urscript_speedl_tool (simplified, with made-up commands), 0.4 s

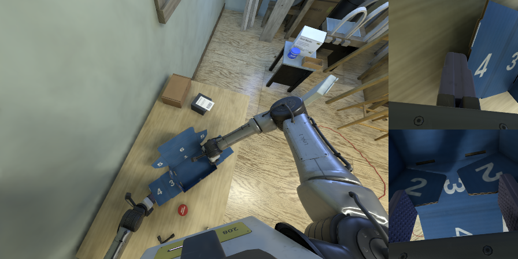R 89 781 140, 0 100 1, -56 -1 83, 94. L -247 843 -96, 18 89 42, 70 -42 58, 0. Base. Camera 875, 0 93 36, 100 0 0

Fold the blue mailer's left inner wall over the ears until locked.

right: speedl(in_tool([0.000, 0.000, 0.000, 0.00, 0.00, 0.00]), a=5)
right: rq_move(0)
left: speedl(in_tool([0.016, 0.083, -0.069, -0.27, -0.39, 0.09]), a=5)
left: rq_move(255)
set_base([0.000, 0.000, 0.000])
